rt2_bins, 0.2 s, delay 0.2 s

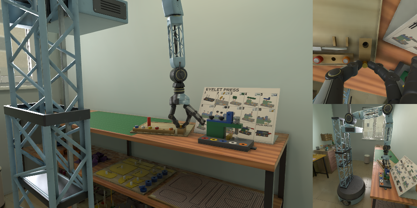R 618 -50 65, 2 -5 -100, 38 -92 5, 12, tips 0 -19 176, 30 125 157, 0 17 178, -30 124 157. Base. Camera -396 -732 332, 76 64 -12, 65 -76 -1

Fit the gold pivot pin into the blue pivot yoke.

0 128 128 134 128 128 128 255 128 129 127 128 124 131 128 127 127 128 124 131 128 128 128
